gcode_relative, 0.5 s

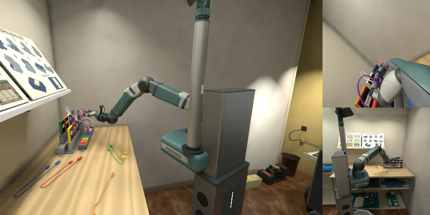R 745 440 213, 39 92 -2, 92 -39 -1, 0, tips 18 36 106, 22 58 108, 6 45 63. Base. Camera -462 631 501, 79 -58 -20, -59 -81 3

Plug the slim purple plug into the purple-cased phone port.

G91 G1 X5.5 Y18.0 Z-5.8 A0.4 B0.2 C0.9 S0.0
M100 (thumb) 1.8 -0.1 0.3
M100 (middle) 0.0 -0.1 -1.0
